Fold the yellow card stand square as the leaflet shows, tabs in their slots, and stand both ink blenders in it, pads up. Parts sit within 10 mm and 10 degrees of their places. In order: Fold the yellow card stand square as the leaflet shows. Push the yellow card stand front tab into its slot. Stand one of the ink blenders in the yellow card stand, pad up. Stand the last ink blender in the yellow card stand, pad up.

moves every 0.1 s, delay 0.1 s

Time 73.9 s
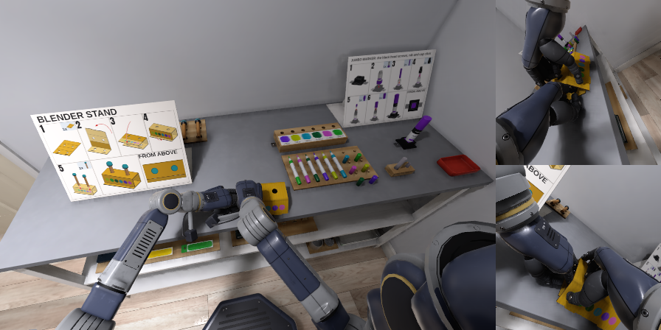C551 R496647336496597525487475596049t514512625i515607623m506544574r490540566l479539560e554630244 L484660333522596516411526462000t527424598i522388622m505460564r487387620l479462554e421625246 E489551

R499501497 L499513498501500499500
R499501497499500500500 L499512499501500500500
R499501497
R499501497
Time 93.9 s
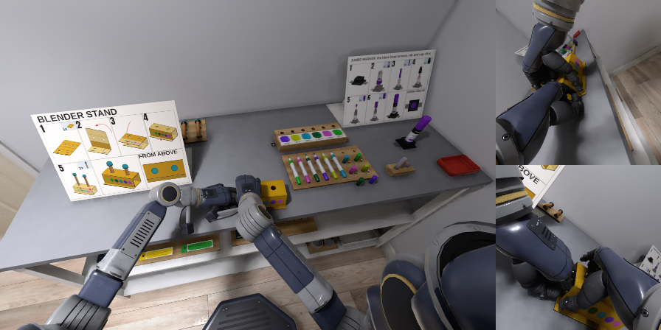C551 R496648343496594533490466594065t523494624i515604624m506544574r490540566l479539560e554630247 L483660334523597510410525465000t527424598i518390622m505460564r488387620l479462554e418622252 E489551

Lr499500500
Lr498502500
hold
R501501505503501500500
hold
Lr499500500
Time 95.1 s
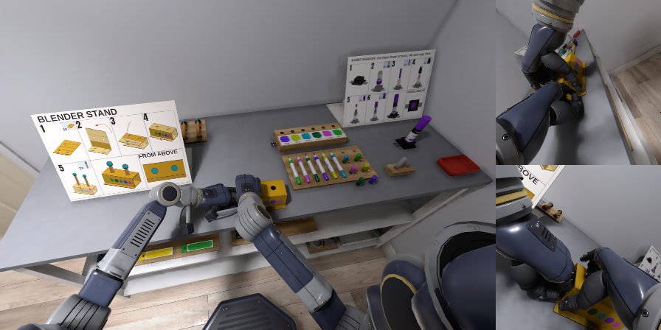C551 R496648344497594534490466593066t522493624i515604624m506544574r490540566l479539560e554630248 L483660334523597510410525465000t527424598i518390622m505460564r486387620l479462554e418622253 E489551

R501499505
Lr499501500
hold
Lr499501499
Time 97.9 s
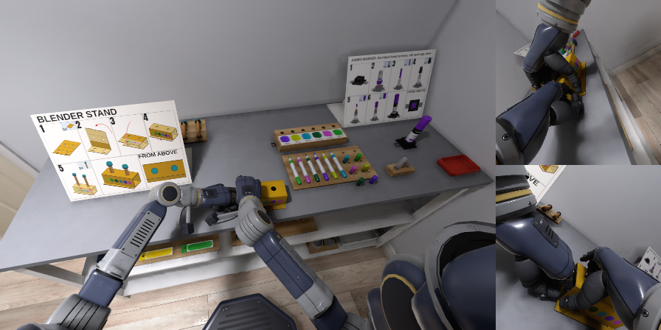C551 R496648343496593537490463592061t523498624i515604624m506544574r490540566l479539560e554630244 L483660333523597510410525465000t527424598i518390622m505460564r486388620l479462554e418622252 E489551

R501498492495500500500t503509501 Li503516505r500499499
R501500493495500500500t502508500 Lr502499499
R500502495497500500500t501508500 Lr504498498
R500503498t501508500 Lr505498499
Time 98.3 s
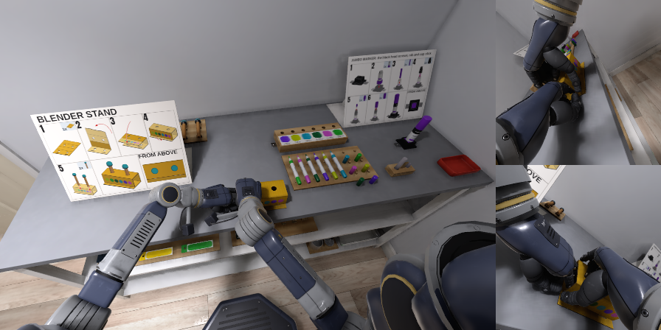C551 R496648339497595531490469595051t525508625i515604624m506544574r490540566l479539560e554630245 L484660333523597510409525466000t527424598i519388622m505460564r486388620l479462554e418623252 E489551

R501503499499500500500t501509500 Lr505498499
Rt502510500 Lr505497499
Rt502510499 Lr502498499
Lr499498500
Lr495499500
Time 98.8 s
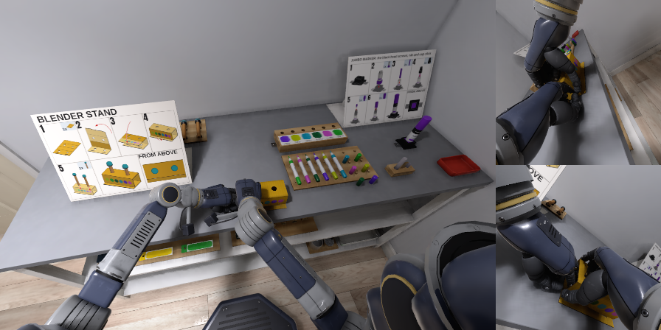C551 R496649339497595530490470595048t526512625i515604624m506545574r490540566l479539560e554630245 L484660333523597510409525465000t527424598i519388621m505460564r490387619l479462554e418623252 E489551

Rt501509499 Lr492500501
R501503501 Lr492502501
R501504501 Lr496503501
L501507497499501504500r502502500
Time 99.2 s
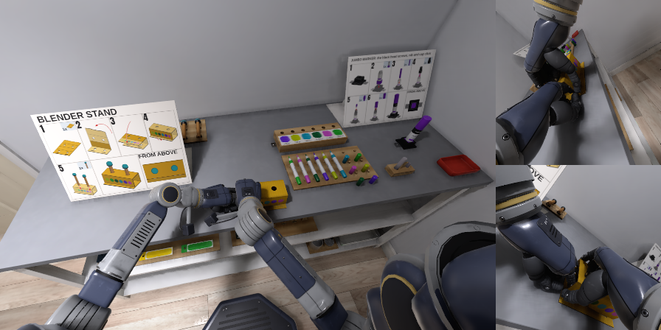C551 R496649339497595530490470595048t526512625i515604624m506545573r490540566l479539560e554630245 L484660333522597510409524466000t527424598i519388622m505460564r482387620l479462554e418623252 E489551

R501505500 L501505497499501502500r506501499
L500503497499502501500r508500499
L499501497500502501500r507499499
L497500496501501501500i502515505r506496499
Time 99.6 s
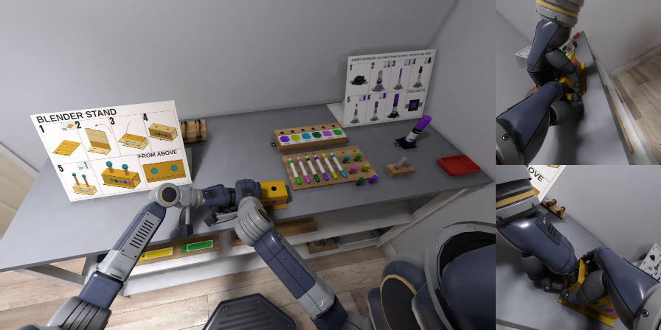C551 R496649339497595530490470595048t526511625i515604624m506545573r490540566l479539560e554630245 L483660333525596510410526466000t527424598i519390622m505460564r488390620l479462554e418623251 E489551

L495499496501501500500i501514504r503494498
L494500496i501511503r499494498
L492501497r496500500
L490500498i500508502r496503501
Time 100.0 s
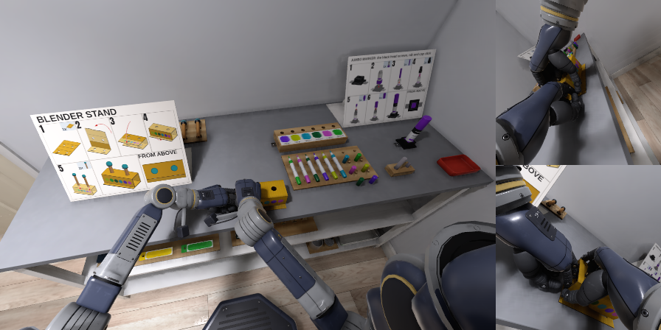C551 R496649339497595530490470595048t526512625i515604624m506545573r490540566l479539560e554630245 L481659332526596511410528467000t527424598i520397625m505460564r491384618l479462554e418623249 E489551

L488499498i500508502
L485497498
L485494498499500502500
L485490498499500503500
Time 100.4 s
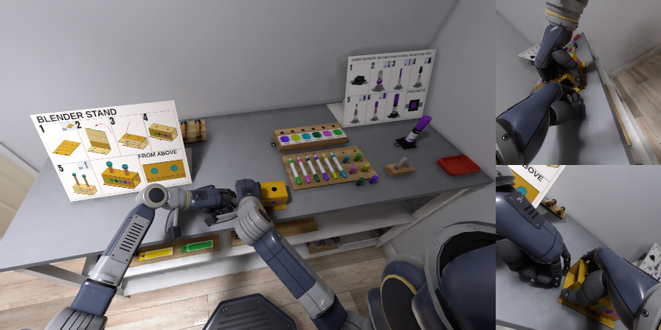C551 R496649339497595530490470595048t526512625i515604624m506545573r490540566l479539560e554630245 L476658331525596511410527467000t527424598i520404627m505460564r488387619l479462554e418623247 E489551

L486487497e489494501
L491490498499500502500e491495501
hold
hold
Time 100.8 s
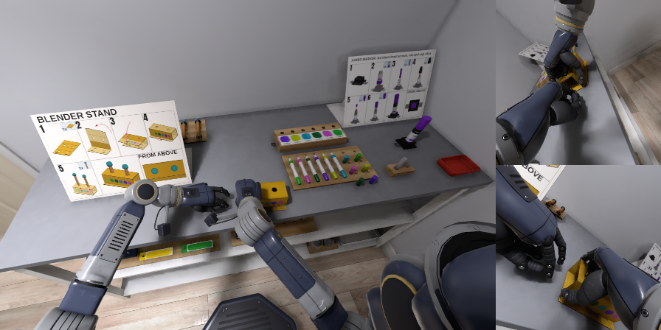C551 R496649339497595530490470595047t526513625i515604624m506545573r490540566l479539560e554630245 L471654330522597509409524467000t527424598i520405627m505460564r488387619l479462554e414622247 E489551

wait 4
L501500500
hold
L501500500
hold
hold
Rt500504500m500500501 L495489499500500501500
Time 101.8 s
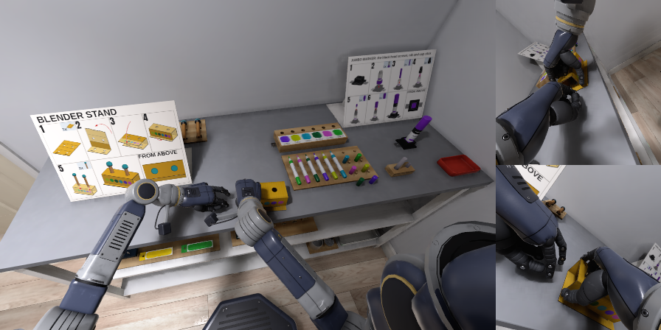C551 R496649339497595530490470595047t527513625i515604624m506545573r490540566l479539560e554630245 L471654331522597509409524466000t527424598i520405627m505460564r488387619l479462554e414622248 E489551

R501503499t500501500 L489478498500500502500
R501498499t500499500i500501499 L487473498499500502500
R501491498t500497500 L489473498499500502500
R500481497t500496501 L492475498
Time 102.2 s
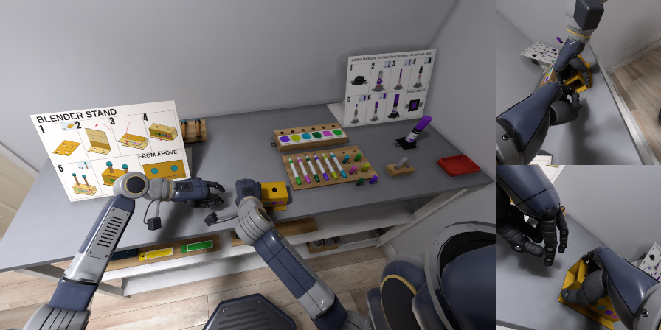C551 R496648339497596529490470595048t527512625i515604624m506545574r490540566l479539560e554630245 L466645330519598509408521466000t527424598i520405627m505460564r488387619l479462554e411620249 E489551

R500474496t498489501i500503499 L494479497
R501467496t494482500m500499500 L497488498
R501464496t492483498i500504499 L500496499
R501469496t492488497
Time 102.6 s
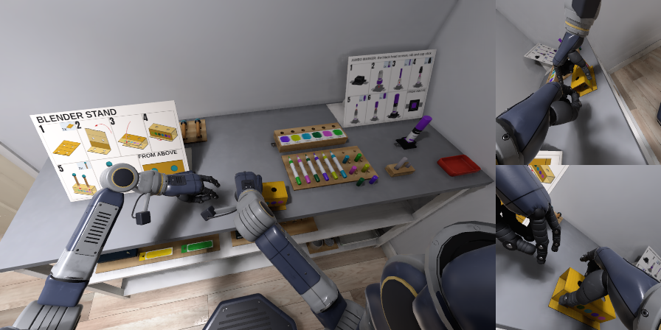C551 R496636338497595530490470595063t523497626i515605624m506544574r490540566l479539560e554630250 L464638329519598509408520466000t527424598i520405627m505460564r488387619l479462554e408617250 E489551

R501478497
R501488498t497497499
Rt498498500
hold
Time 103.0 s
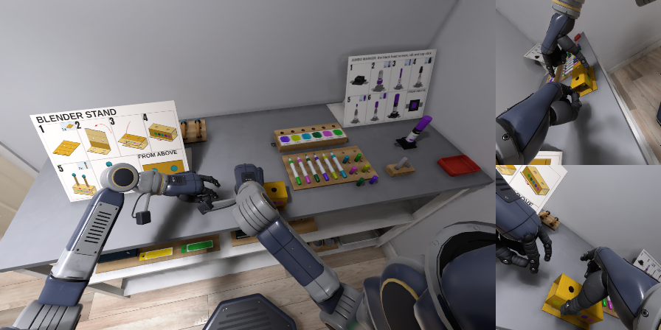C551 R496628337497595530490470595072t516488623i515606624m506544574r490540566l479539560e554630258 L464638329519598508408520466000t527424598i520405627m505460564r488387619l479462554e408617250 E489551

Rm500500501
Lt500500498
Lt499506506i501499500m500501504r499502501
Lt496527521i502495499m500500523r499523503
Lt491559529i503492498m500474553r501556490l500500502
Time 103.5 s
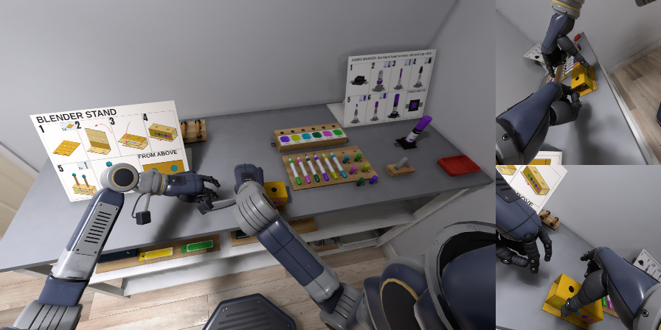C551 R496628337497595530490470595072t515488623i515606624m506544575r490540566l479539560e554630258 L464638329519598508408520466000t527424598i520404627m505460564r487387620l479462554e408617250 E489551

Lt490576520i503491498m501441556r503568461l500500504
Lt492558508m501441538r503547448
Lt495537497m501460511r502519460l500499503
Lt498517497m500480500r501503483l500499502
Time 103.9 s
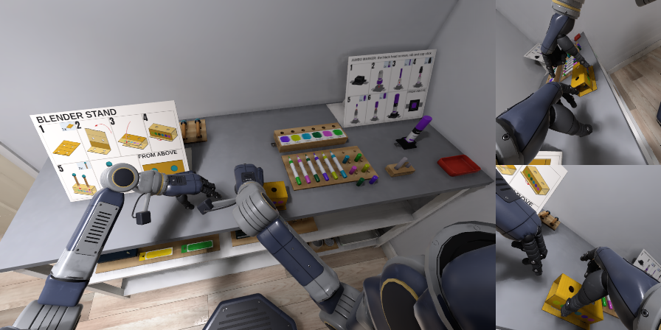C551 R496628337497595530490470595072t515488623i515606624m506544575r490540566l479539560e554630258 L464638329519598508408520466076t517495627i524395624m506414625r489458587l479462558e408617250 E489551

Lr500501496
Lr500500498
Lr500500498
Ri501500500m500500502 Lr500500498
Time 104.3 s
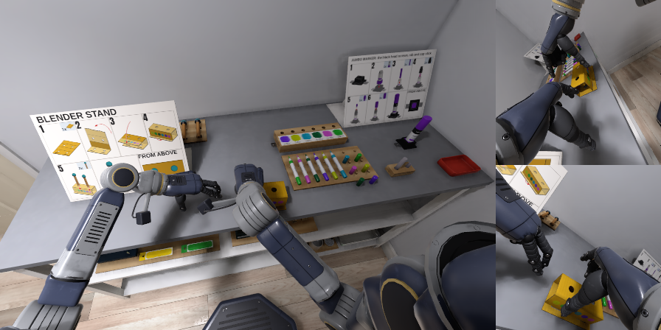C551 R496628337497595530490470595072t515488623i515606624m506544575r490540566l479539560e554630258 L464638329519598508408520466096t515512623i524394624m506394625r490460569l479461560e408617250 E489551

Ri503500500m499502517 Lr500500498
Ri506500500m498518538 Lr500500498
Ri507500500m499550546
Rm501554534
Rm502541513 Lr500499499
